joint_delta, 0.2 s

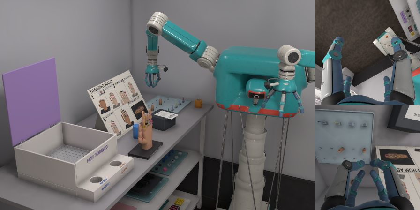R joints 142 81 86 113 62 48 70, -82 -633 180, 2 -1 -100, 66 -75 2, 21, tips 0 -17 123, 17 0 124, 0 17 123, -17 0 123. L joints 102 46 -70 82 -73 101 -30, 488 147 349, 0 0 -100, 0 -100 0, 126, tips 0 73 123, 73 0 123, 0 -73 123, -73 0 123. Torso joints 459. Base. Camera 2021 205 921, -87 -33 -36, -36 93 0

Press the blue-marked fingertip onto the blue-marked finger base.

R513576532471538442476499i500500500m500500500r500500500 B500500500
